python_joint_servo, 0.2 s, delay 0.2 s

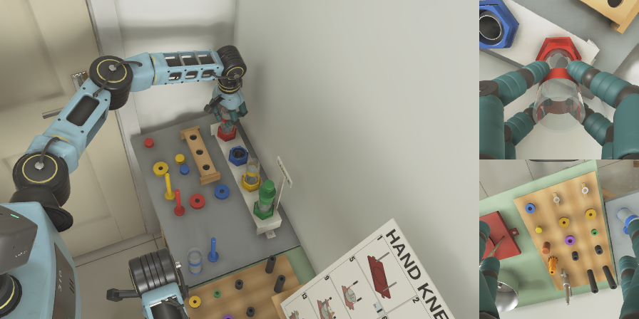R joints 92 13 -81 119 97 -97 17, 284 29 282, 0 0 -100, 0 100 0, 112, tips 19 -66 131, 19 66 131, -19 66 131, -19 -66 131. L joints 80 72 -96 56 -84 76 118, 457 601 132, 0 0 -100, -70 71 0, 14, tips 19 14 131, 19 -16 131, -19 -14 131, -19 14 131. Torso joints 739. Base. Camera 359 -248 1308, 9 51 -85, 100 -8 5
right.servo_j([1.610, 0.224, -1.417, 2.083, 1.685, -1.693, 0.299])
right.gripper.move(0.112)
right.move_thumb(0.019, -0.066, 0.131)
right.move_index(0.019, 0.066, 0.131)
right.move_middle(-0.019, 0.066, 0.131)
right.move_ring(-0.019, -0.066, 0.131)
left.servo_j([1.401, 1.260, -1.671, 0.984, -1.469, 1.318, 2.067])
left.gripper.move(0.014)
left.move_thumb(0.019, 0.014, 0.131)
left.move_index(0.019, -0.016, 0.131)
left.move_middle(-0.019, -0.014, 0.131)
left.move_ring(-0.019, 0.014, 0.131)
torso.move(0.739)
base.move(0.000, 0.000, 0.000)

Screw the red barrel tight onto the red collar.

left.servo_j([1.371, 1.264, -1.630, 0.990, -1.487, 1.320, 0.996])
left.gripper.move(0.000)
left.move_thumb(0.019, 0.002, 0.125)
left.move_index(0.019, 0.004, 0.122)
left.move_middle(-0.019, 0.003, 0.122)
left.move_ring(-0.019, -0.004, 0.122)
